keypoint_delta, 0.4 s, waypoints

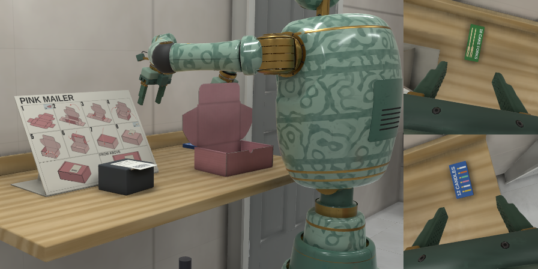R 63 202 2109, -29 91 29, 71 0 70, 78. L -184 163 1860, -27 93 25, 68 0 73, 73. Base. Camera 386, 0 15 99, 100 -1 0

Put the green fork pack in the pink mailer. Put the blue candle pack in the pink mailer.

R446551519496497505494496506 L474579545493499503496499501 B500500500
